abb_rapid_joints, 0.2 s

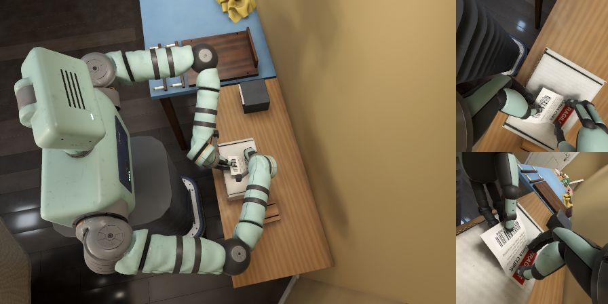R joints 72 33 -77 83 106 -58 -18, 471 2 92, 1 -10 -100, 0 100 -10, 40, tips 13 13 104, 18 65 105, 4 65 105. L joints 89 27 -101 115 76 -84 -51, 399 2 112, 82 -18 -54, 52 -14 84, 0, tips 13 -32 104, 17 -42 106, 3 -41 106. Torso joints 273. Base. Camera 325 -317 1127, 7 34 -94, 98 -20 0
T_ROB_R: MoveAbsJ [71.7,33.1,-77.0,82.6,106.3,-57.9,-17.9], vmax, fine, tool0;
T_ROB_R: g_MoveTo 39.5;
T_ROB_R: Set_thumb [12.8,13.2,104.3];
T_ROB_R: Set_index [17.6,65.2,105.2];
T_ROB_R: Set_middle [3.7,65.5,104.9];
T_ROB_L: MoveAbsJ [89.1,26.9,-100.9,114.9,76.2,-83.6,-51.3], vmax, fine, tool0;
T_ROB_L: g_MoveTo 0.0;
T_ROB_L: Set_thumb [12.6,-32.1,104.4];
T_ROB_L: Set_index [16.6,-42.4,105.5];
T_ROB_L: Set_middle [3.1,-41.5,106.3];
Set_torso [273.5];
Set_base [0.0,0.0,0.0];

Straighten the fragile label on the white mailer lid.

T_ROB_R: MoveAbsJ [71.7,33.0,-77.0,82.5,106.3,-58.0,-17.9], vmax, fine, tool0;
T_ROB_R: g_MoveTo 40.3;
T_ROB_R: Set_thumb [12.8,12.5,104.4];
T_ROB_R: Set_index [17.9,65.5,105.3];
T_ROB_R: Set_middle [2.7,66.5,105.9];
T_ROB_L: MoveAbsJ [89.0,26.9,-100.9,114.8,76.2,-83.6,-51.5], vmax, fine, tool0;
T_ROB_L: Set_thumb [12.6,-30.9,104.2];
T_ROB_L: Set_index [16.6,-46.4,105.5];
T_ROB_L: Set_middle [3.1,-44.5,105.3];
